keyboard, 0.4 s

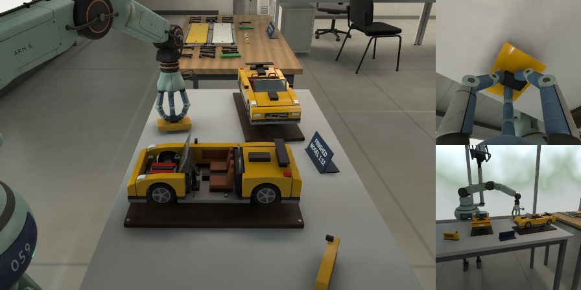R -147 512 1100, 2 100 -9, 20 -9 -98, 23, tips 0 -16 145, 18 10 145, -19 10 145. Base. Camera 550, 0 49 87, 100 0 0

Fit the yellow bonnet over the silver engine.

> d1 r62 s12 q3 x14
